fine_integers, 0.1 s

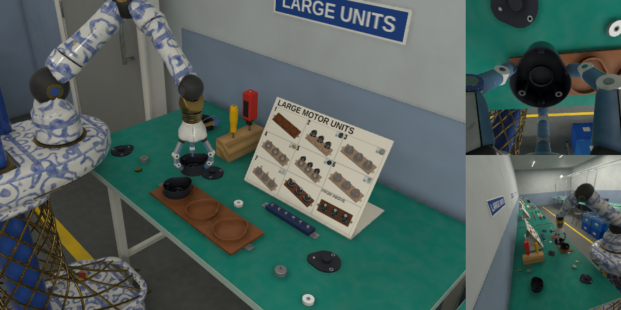R 338 -318 114, 0 1 -100, -58 -82 -1, 78, tips 0 -51 146, 39 21 146, -40 22 146. Base. Camera -415 -1290 871, 59 62 -51, 73 -69 1
33792,-31796,11360,-29814,9500,64,7794,0,-5102,14635,3863,2122,14599,-3991,2249,14610,0,0,0

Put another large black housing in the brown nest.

30825,-37423,10908,-30017,9077,-47,6302,0,-3024,14318,1189,679,13785,-1204,720,13804,24,21,3
